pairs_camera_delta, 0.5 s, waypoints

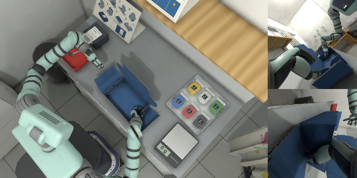R 47 134 1526, 62 -15 77, -61 -70 36, 0, tips 12 31 104, 18 40 105, 2 41 104. L -198 -127 1490, 45 64 62, -57 -33 75, 31, tips 13 -18 105, 17 -60 106, 4 -61 106. Base. Camera 1511, -3 -32 -95

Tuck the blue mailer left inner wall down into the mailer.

R: position x=+1 y=+1 z=+2 rotation rx=+0.0 ry=+0.2 rz=-0.1 grip=+1 thumb thumb_x=+5 thumb_y=+31 thumb_z=-17 index index_x=-3 index_y=-22 index_z=-14 middle middle_x=+2 middle_y=-6 middle_z=-4 | L: position x=-4 y=-4 z=+5 rotation rx=-1.3 ry=+1.2 rz=-0.4 grip=-1 thumb thumb_x=+0 thumb_y=+0 thumb_z=+0 middle middle_x=+0 middle_y=+0 middle_z=+0 | base forward=+0 left=+0 turn_left=+0.0
